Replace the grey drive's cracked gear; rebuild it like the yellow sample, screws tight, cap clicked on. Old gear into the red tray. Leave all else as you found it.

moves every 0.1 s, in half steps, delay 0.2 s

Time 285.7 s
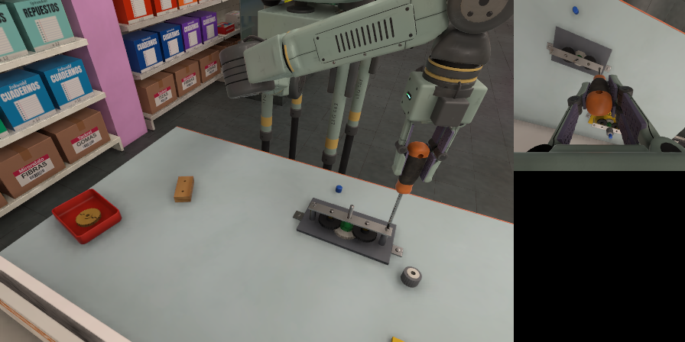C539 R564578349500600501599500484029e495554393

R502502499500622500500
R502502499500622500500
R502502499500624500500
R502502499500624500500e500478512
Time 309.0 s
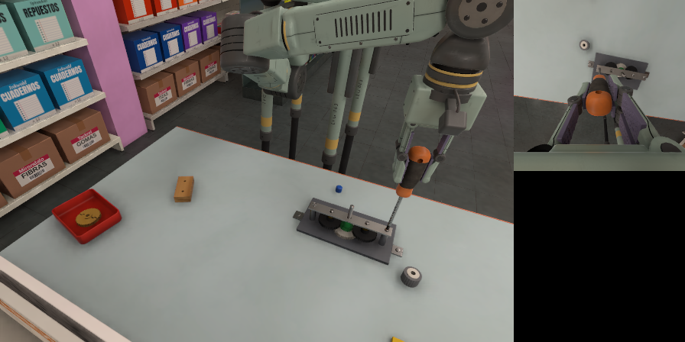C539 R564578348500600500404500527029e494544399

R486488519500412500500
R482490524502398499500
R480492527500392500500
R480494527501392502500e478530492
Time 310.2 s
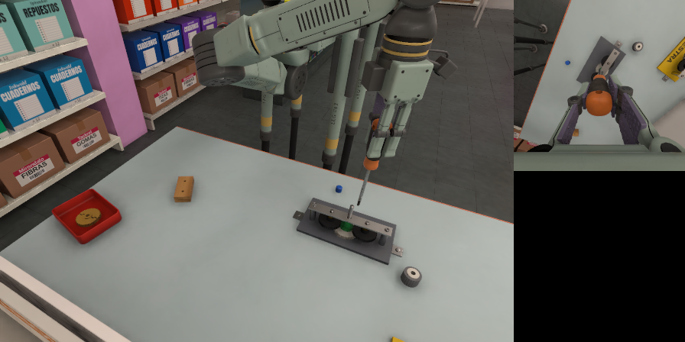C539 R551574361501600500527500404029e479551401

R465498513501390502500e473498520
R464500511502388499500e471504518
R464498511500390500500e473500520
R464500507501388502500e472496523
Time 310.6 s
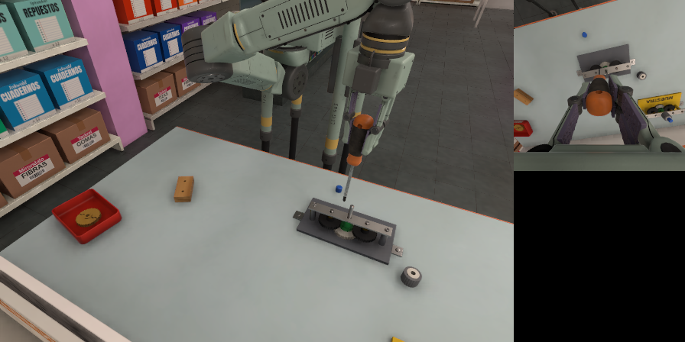C539 R544573364500600500588500452029e474551405

R463500505501390502500e474490526
R467502505501396502500e477500520
R472502504500408500500e480520506
R479506501500432500500e484526498
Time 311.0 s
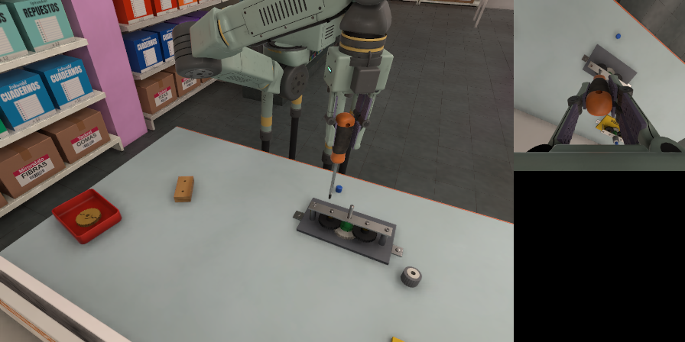C539 R536573365499600500596500527029e468551410

R487510499500458500500
R494508502501480502500
hold
R500500500500500500500
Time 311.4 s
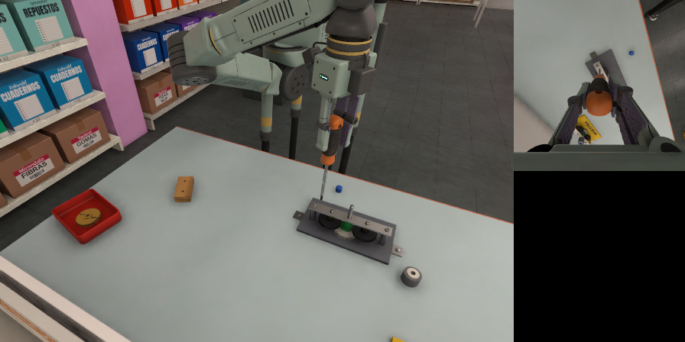C539 R533575366499600500581500559029e466555409

hold
hold
hold
R496502500
R489504502
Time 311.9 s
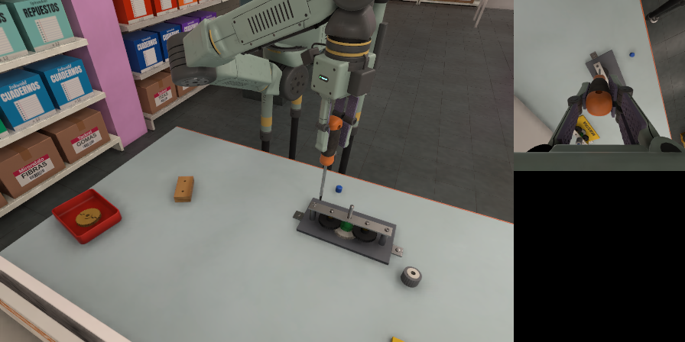C539 R533575366499600500581500559029e466555409

R487506501e487498513
R487508501e486494516
R493512500e489490516
R497514499e493490514
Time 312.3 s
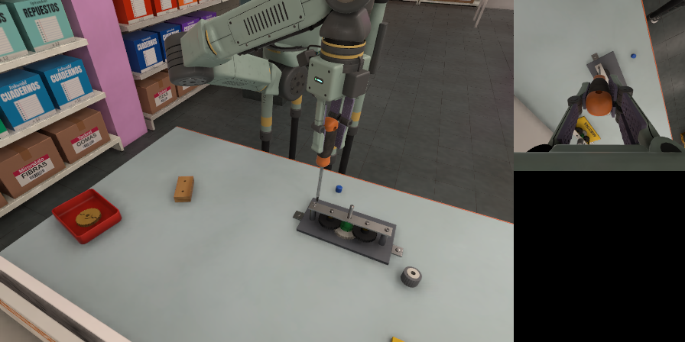C539 R531576366499600500581500559029e464555411

R500510500e497492509
hold
hold
hold
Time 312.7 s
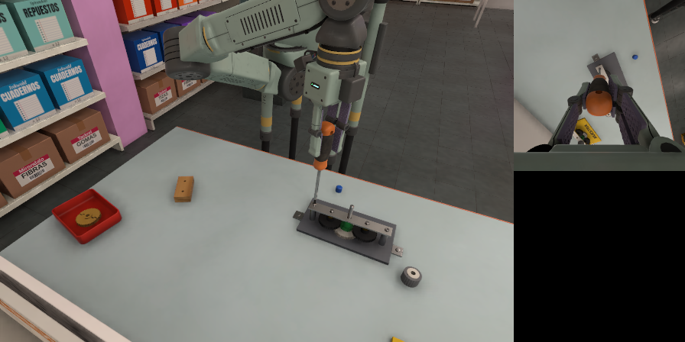C539 R530578366499600500581501559029e463553413

R500504500500548500500
R501504502500596500500
R501504502500620500500
R501504502500622500500e502464525
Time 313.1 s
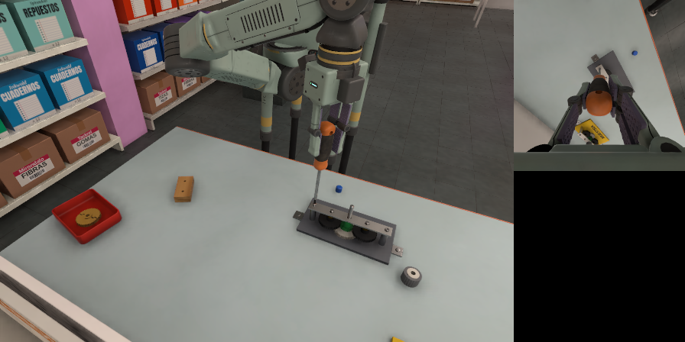C539 R531578366500600500595500530029e463550416

R502504499500622500500e503478515
R502504499500624500500e502492503
R502504499500624500500e501504497
R502504499500622500500e501502497
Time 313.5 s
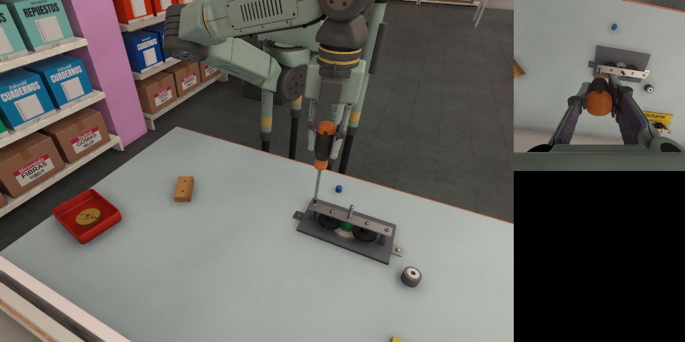C539 R531578366500600500585500447029e463544419

R502504499500624500500e502500499
R501504497500622500500e501502497
R501504497500622500500e500504496
R501504497500622500500e502498499
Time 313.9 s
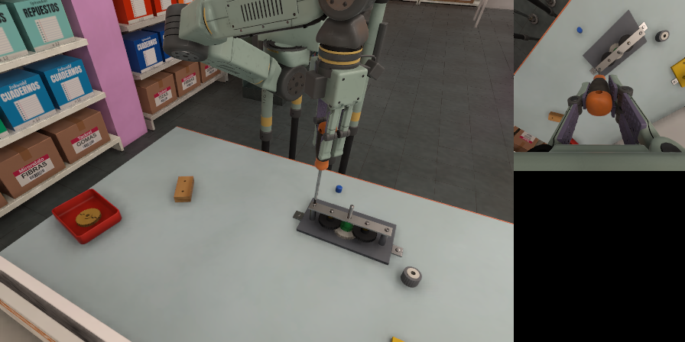C539 R531578366501600500515500401029e463545419

R501504497500624500500e501502497
R501504497500624500500e501506494
R500504496500624500500e500500500
R499504498500624500500e500500500
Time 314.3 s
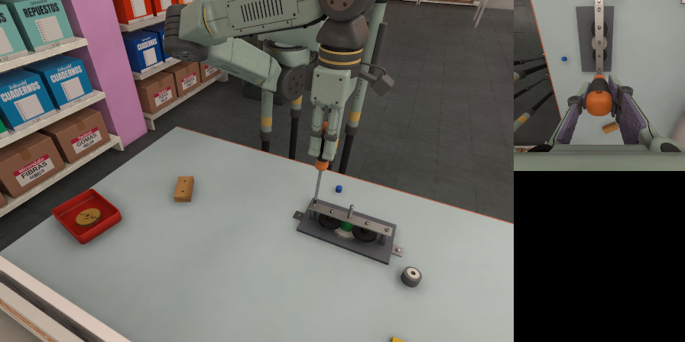C539 R531578366501600500435500424029e463545419

R499504498500624500500e499498503
R499504498500624500500e500494504
R499504498500624500500e500500500
R497504499500622500500e498506497
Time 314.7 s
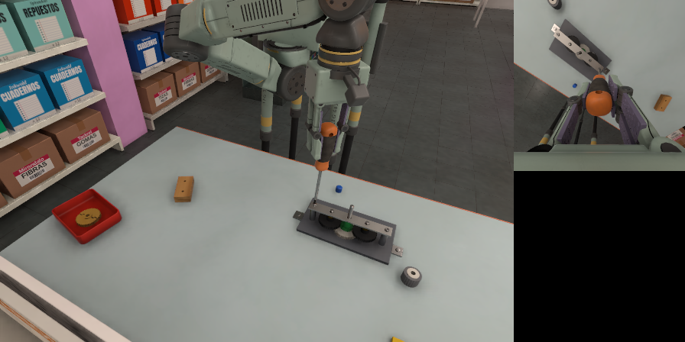C539 R531578365501600500400501501029e463544419

R497504499500624500500e498502501
R497504499500622500500e498500501
R498504501500624500500e499504498
R498504501500622500500e500494504
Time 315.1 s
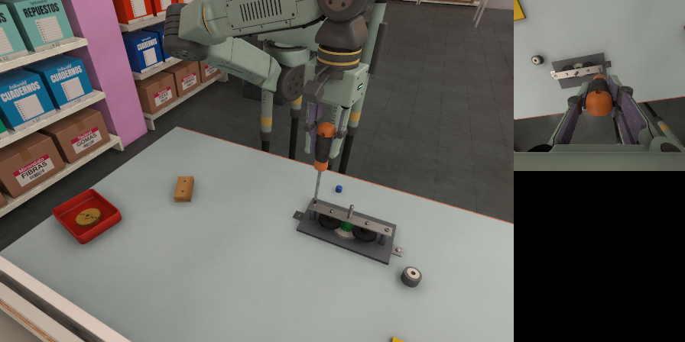C539 R530578365500600499436501577029e463544419

R498504501500622500500e502490506
R498504501500616500500e502486511
R500504500500576500500
hold
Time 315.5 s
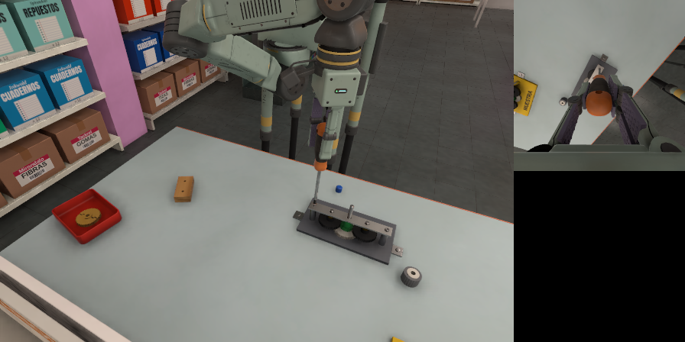C539 R530578366500600500515500599029e463542421

hold
hold
R500496500
R500490500500492500500
R500490500500452500500
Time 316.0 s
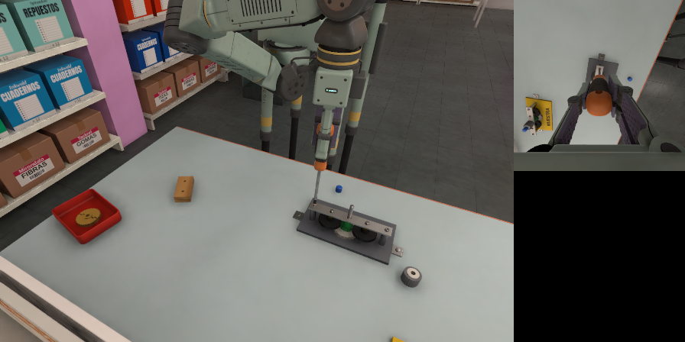C539 R530578366500600500528500596029e464541422

R502496499500406500500e495542467
R501500497500382500500
R502500496500378500500
R502500499498378501500e502530477
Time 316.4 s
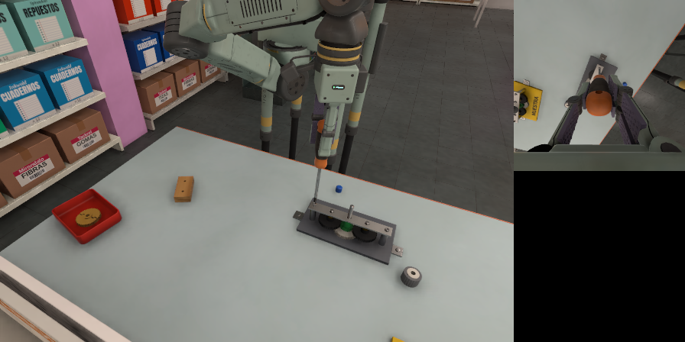C539 R530577365500600500484500599029e463548417

R503500501498376501500e502514489
R502500499500378500500e502502496
R502498499500378500500e502498499
R503500501500376500500e501502497
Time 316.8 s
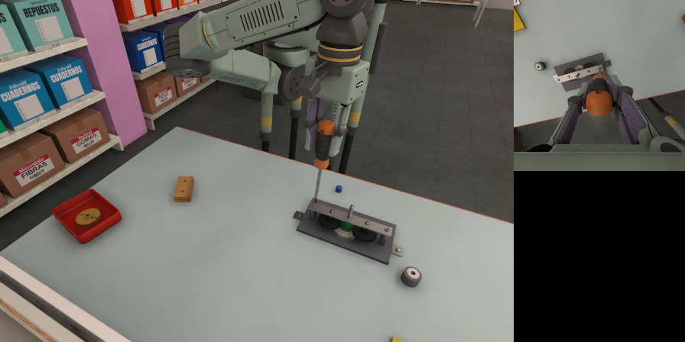C539 R531577365500600499415501552029e463552414

R504500502500376500500e502500499
R501500502500374500500e501502497
R501500502500376500500e501504497
R501500502500376500500e499496503
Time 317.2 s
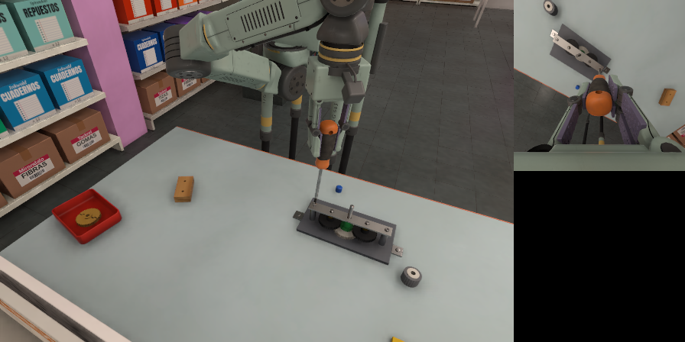C539 R531577365501600500406501467029e463552413

R501500502500374500500e500492504
R499498503500376500500e499502498
R499500503500378500500e501504497
R499500503500376500500e500500500
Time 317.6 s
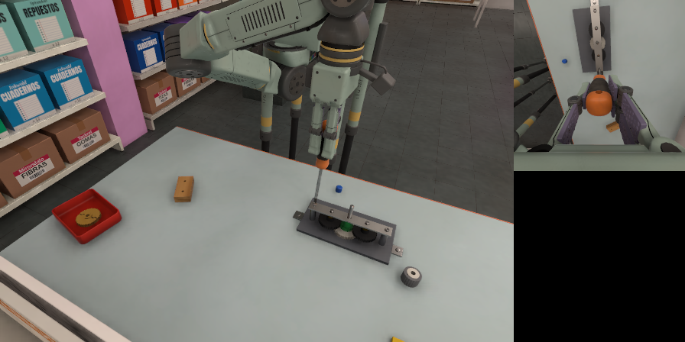C539 R531577365501600500466500406029e463552413

R499500503500376500500e500500500
R498498501500378500500e499496503
R498500501500376500500e499494506
R498500501500376500500e500502500
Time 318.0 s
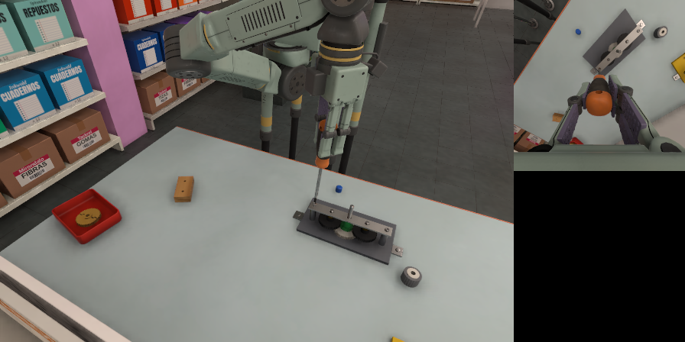C539 R531577366500600500550500414029e463552413

R498500501500386500500e499498503
R497506499500426500500e497494507
R498512501500478500500
R500510500500544500500
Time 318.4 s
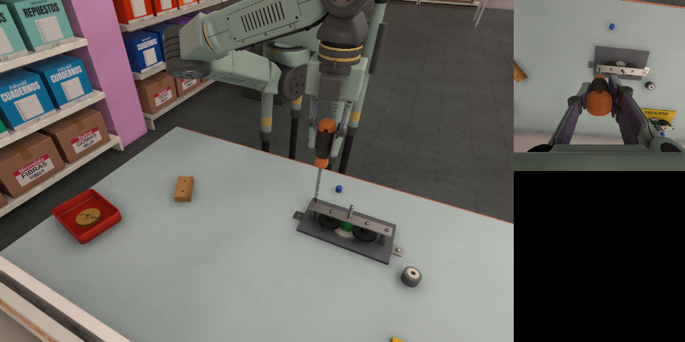C539 R531577366500600501598500479029e463552414

R502504499500592500500e501476516
R502502499500618500500
R502502499501626502500e505472518
R502502499500626500500e503482512
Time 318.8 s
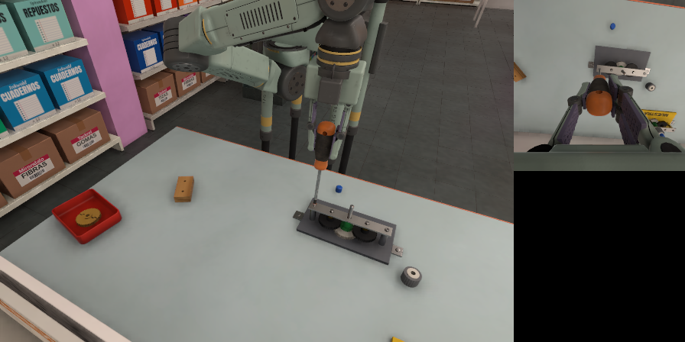C539 R531578366500600500584500445029e463547417

R502502499500624500500e501496502
R501502497500626500500e501502497
R501502497500624500500e501502497
R501502497500622500500e503496501
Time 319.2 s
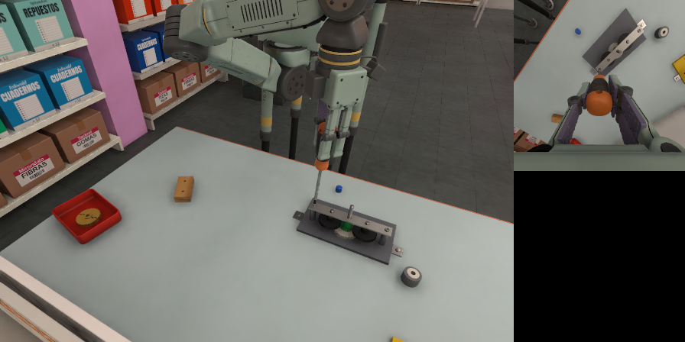C539 R531578366501600500509500400029e463545419

R501502497500624500500e501502497
R499502498500624500500e501504497
R499502498500624500500e501498502
R499502498500624500500e500500500
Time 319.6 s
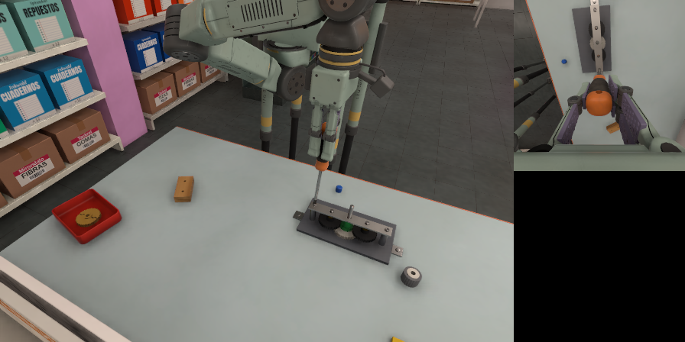C539 R531578365501600500429500429029e463545419

R499502498500622500500e498504497
R499502498500624500500e500500500
R497504499500624500500e499498503
R497502499500622500500e497504499
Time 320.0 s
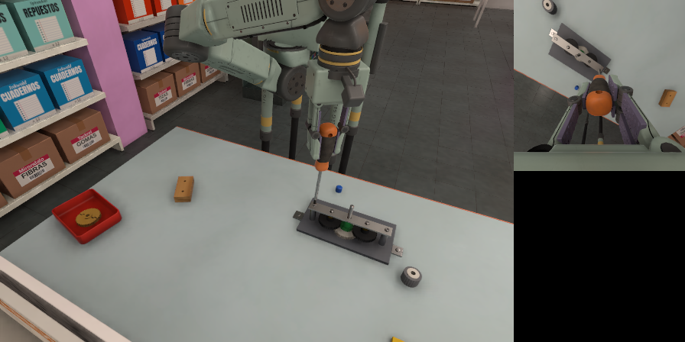C539 R531578365500600499401500510029e463545419

R497502499500622500500e499496506
R498502501500622500500e500496504
R498502501500624500500e500492507
R498502501500622500500e501482513
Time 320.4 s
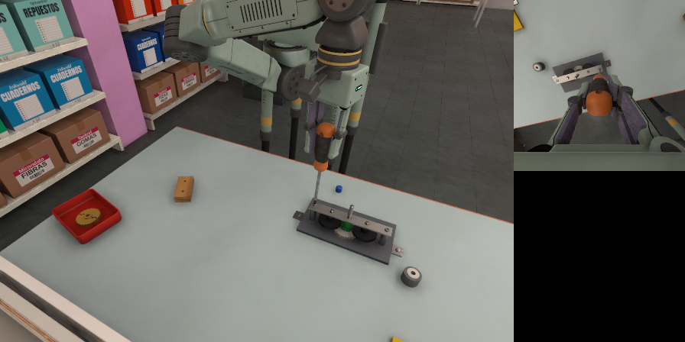C539 R530578365500600500445500583029e463544420

R498502501500618500500e501488509
R500502500500574500500
R500502500500530500500
hold
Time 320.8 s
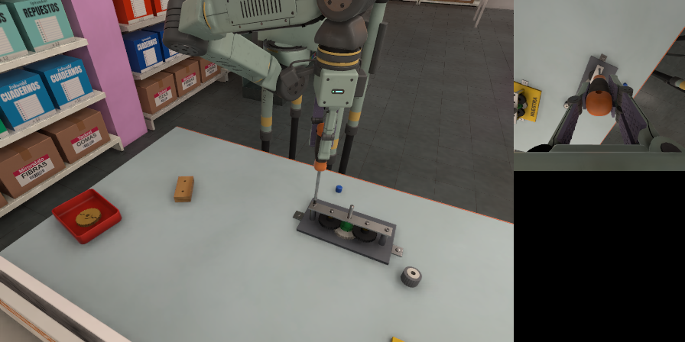C539 R530578366500600500524500597029e464542421

hold
R500496500500500500500
R500490500500492500500
R502490499500450500500e498522482
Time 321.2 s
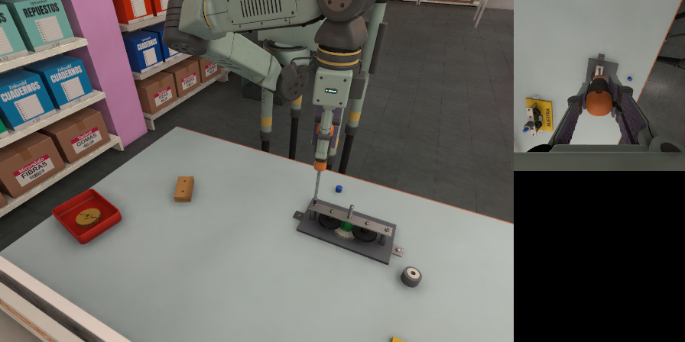C539 R530578366500600500529500596029e464542421

R501494497500404500500e494546466
R501500497500382500500
R501500497500378500500
R502500499498378501500e501526480
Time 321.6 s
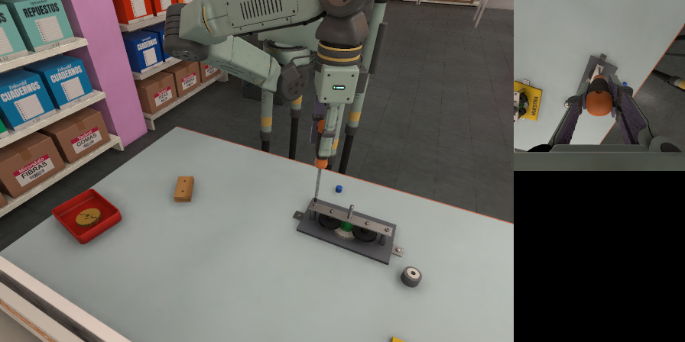C539 R530577365500600500485500599029e463549416

R502500499500376500500e502514489
R503500501500376500500e502504496
R503500501500376500500e501496502
R503500501500376500500e501502497
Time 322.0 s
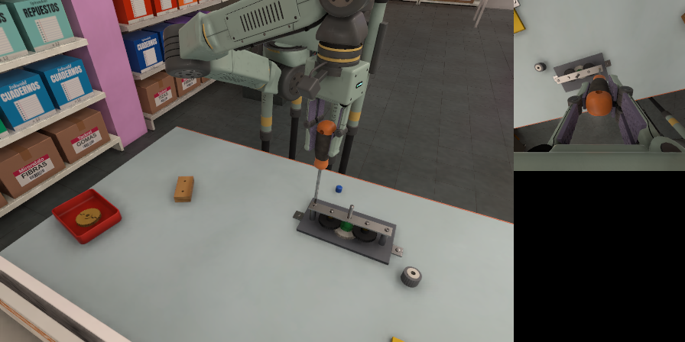C539 R531577365500600500415500552029e463553413

R503500501500376500500e501502497
R503500501500378500500e499496503
R501500502500374500500e499494506
R501498502500374500500e499500503
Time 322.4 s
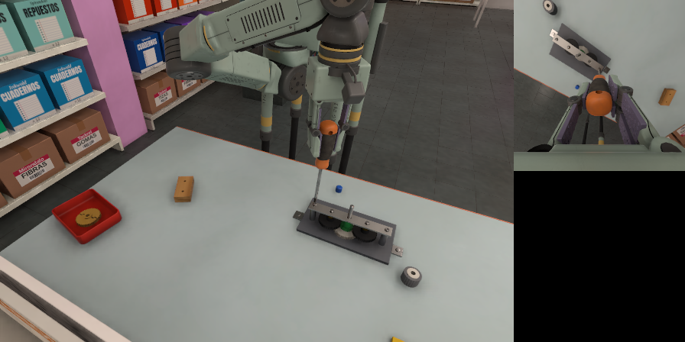C539 R531577365501600500405500468029e463552413

R501500502500376500500e500502500
R501498502500376500500e501504497
R500498504500374500500e498500501
R499500503500378500500e499494506
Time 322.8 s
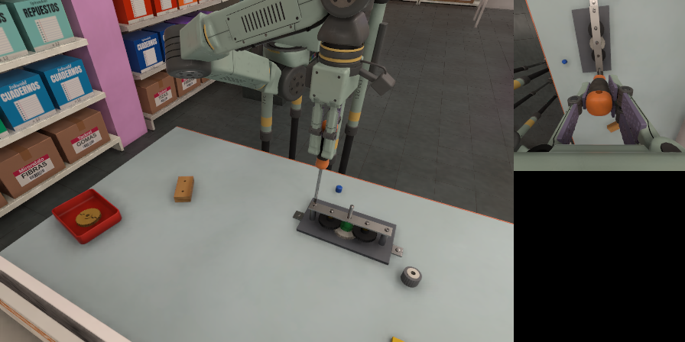C539 R531577365501600500465500406029e464553413

R498500501500378500500e499502498
R498500501500376500500e499502498
R498500501500374500500e499498503
R497500502500374500500e499498503
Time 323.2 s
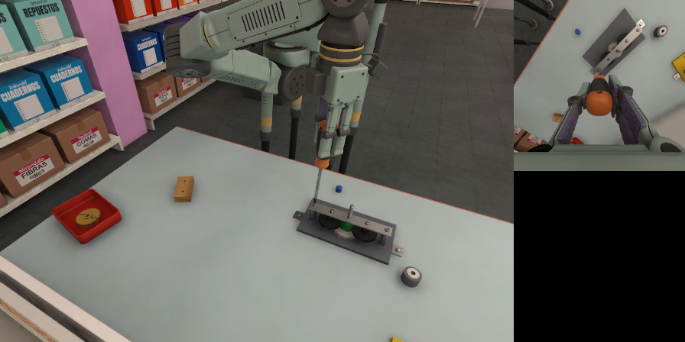C539 R531577366501600500550500413029e463553413

R498500501500386500500e499496503
R498506501500426500500
R500512500500478500500
R500510500500544500500e498480516
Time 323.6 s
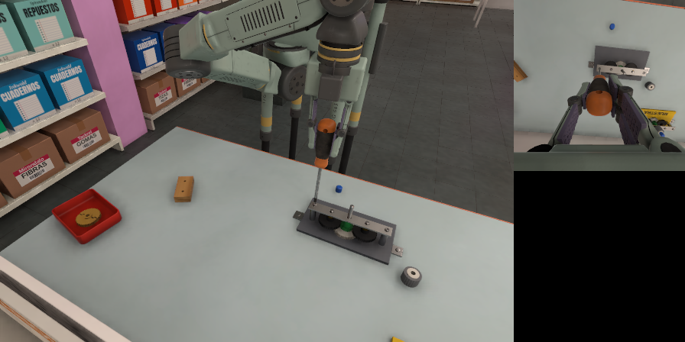C539 R531577366500600500598500479029e463552414

R502504499500594500500e501466523
R502502499500618500500
R502502499500622500500e505466523
R501502497500626500500e503480515
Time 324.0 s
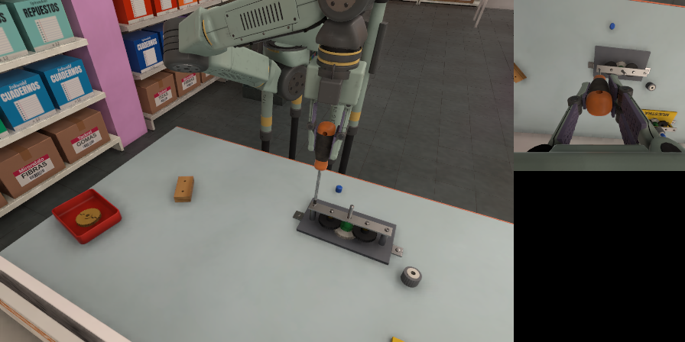C539 R531578366500600500583500445029e463547417

R501502497500622500500e500498500
R501502497501626502500e501502497
R501502497501624502500e501498502
R501502497500624500500e500500500
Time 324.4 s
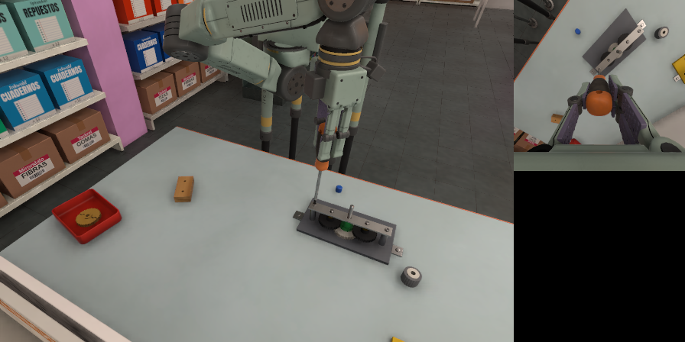C539 R531578366501600500509500400029e463545419

R499502498500622500500e499502498
R499502498500624500500e500498500
R499502498500624500500e500500500
R499502498500624500500e501504497
